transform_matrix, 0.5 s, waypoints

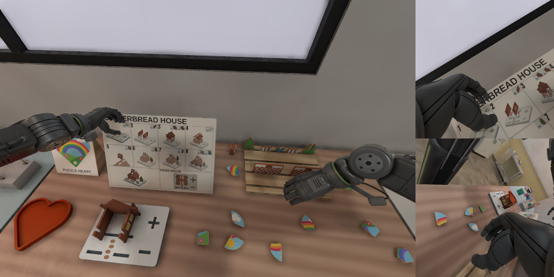R 386 -237 211, 24 -3 -97, -36 93 -12, 36, tips 12 15 104, 17 64 106, 3 64 106, -11 64 102, -23 65 92. L 542 341 301, 38 -25 -89, -92 3 -40, 29, tips 13 -18 104, 18 -60 105, 4 -60 105, -11 -60 102, -23 -62 92. Base. Camera 133 8 700, 69 6 -72, 9 -100 0
right matrix: -0.902 -0.358 0.242 0.386 -0.375 0.926 -0.030 -0.237 -0.213 -0.117 -0.970 0.211; gripper: 0.036; thumb: 0.012 0.015 0.104; index: 0.017 0.064 0.106; middle: 0.003 0.064 0.106; ring: -0.011 0.064 0.102; little: -0.023 0.065 0.092
left matrix: -0.123 -0.917 0.379 0.542 -0.967 0.026 -0.252 0.341 0.221 -0.398 -0.890 0.301; gripper: 0.029; thumb: 0.013 -0.018 0.104; index: 0.018 -0.060 0.105; middle: 0.004 -0.060 0.105; ring: -0.011 -0.060 0.102; little: -0.023 -0.062 0.092
base: 0.000 0.000 0.000

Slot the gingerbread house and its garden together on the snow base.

right matrix: -0.982 0.172 -0.074 0.428 0.179 0.980 -0.092 -0.294 0.057 -0.104 -0.993 0.208; middle: 0.003 0.064 0.105; little: -0.023 0.066 0.092
left matrix: -0.123 -0.917 0.379 0.542 -0.968 0.026 -0.251 0.341 0.220 -0.398 -0.891 0.301; little: -0.023 -0.063 0.092
